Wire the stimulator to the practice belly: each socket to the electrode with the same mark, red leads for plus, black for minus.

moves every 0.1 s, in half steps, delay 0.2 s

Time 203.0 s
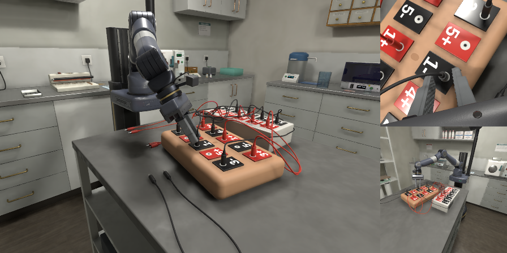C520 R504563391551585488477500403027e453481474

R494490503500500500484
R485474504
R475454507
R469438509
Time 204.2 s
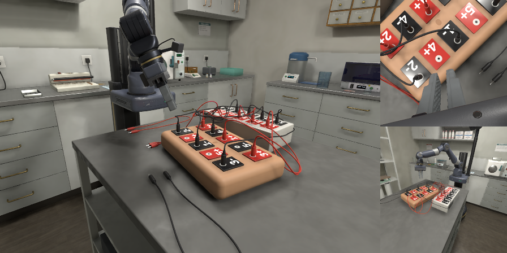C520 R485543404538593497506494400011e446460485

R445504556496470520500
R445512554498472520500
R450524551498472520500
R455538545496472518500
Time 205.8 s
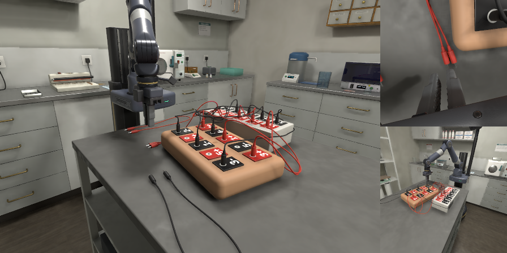C520 R465565423500600500563500422011e448456490

R480548486
R485550490
R494544495
R500534500
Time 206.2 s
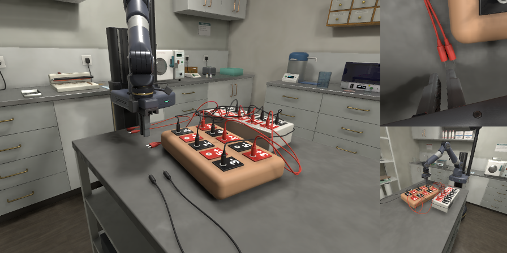C520 R461574420500600501563500422011e447462484

R500524502
R500516502
R498512502
R500506502
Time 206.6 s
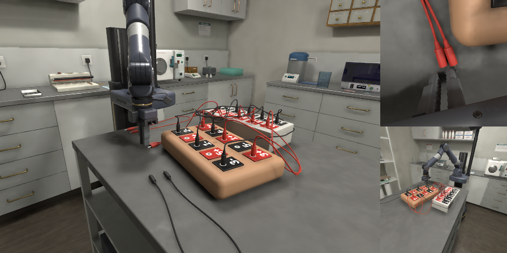C520 R461581420500600500563500422011e447465482

R500502502
hold
R498498502500500500488
hold
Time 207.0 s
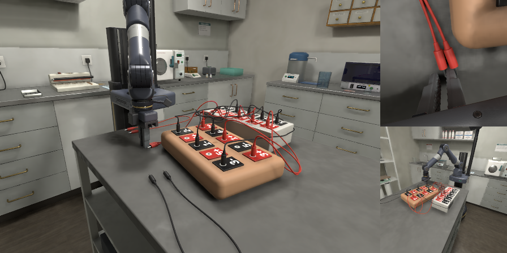C520 R461582420500600500563500422011e447466481

hold
hold
hold
hold
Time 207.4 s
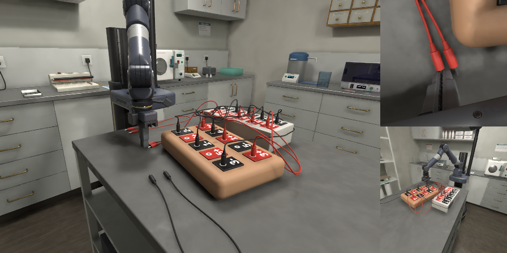C520 R461582420500600500563500422002e447466481

hold
hold
hold
R492496515500510500500
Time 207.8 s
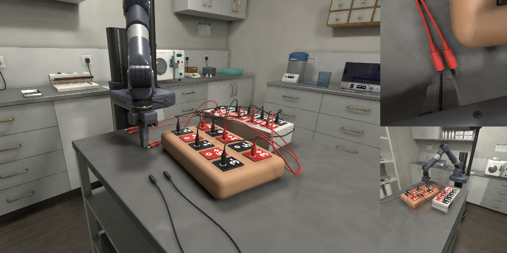C520 R461582420500600500563500422002e447466481

R484492532500520500500
R478492548500522500500
R473496557500522500500
R471498563500524500500
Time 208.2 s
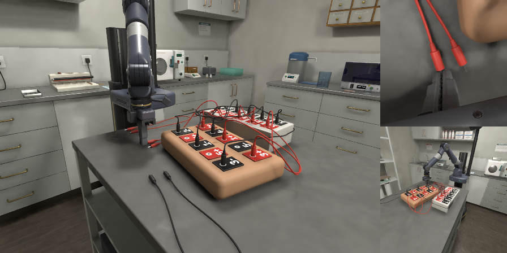C520 R458581426500600500553500415002e446461484

R471498561500524500500
R476502552500522500500
R482506538500520500528
R489506523502512500500
